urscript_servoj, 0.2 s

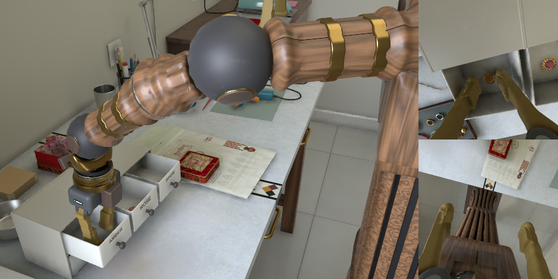R joints 130 10 73 102 127 76 -99, 364 18 426, 0 0 -100, 0 -100 0, 100. L joints 94 35 42 61 117 46 -167, 582 363 104, 10 -1 -99, -6 -100 0, 25. Torso joints 484. Camera 183 813 647, 32 -79 -53, -93 -37 0
servoj([2.2732, 0.1758, 1.2826, 1.7771, 2.2207, 1.3327, -1.7230]) # right
rq_move(0) # right
servoj([1.6380, 0.6024, 0.7330, 1.0709, 2.0501, 0.8076, -2.9145]) # left
rq_move(191) # left
set_torso([0.484])

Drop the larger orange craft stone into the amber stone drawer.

servoj([1.7809, 0.6597, 0.7108, 1.2069, 2.0151, 0.8654, -2.8581]) # left
